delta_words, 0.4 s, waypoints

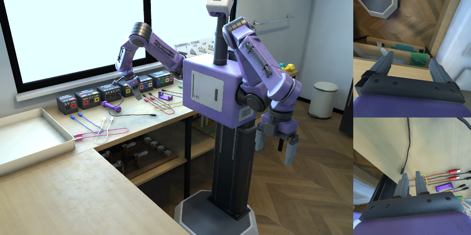R -217 694 1649, 34 94 4, -39 10 91, 21. L 300 524 804, 0 100 0, 65 0 -76, 94. Base. Camera 801, 0 45 89, 100 0 0

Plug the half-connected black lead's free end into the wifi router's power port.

R right 75 down 25 near 25 tipnear 1 cw 30 tipright 5 open 5 L right 0 B500500500
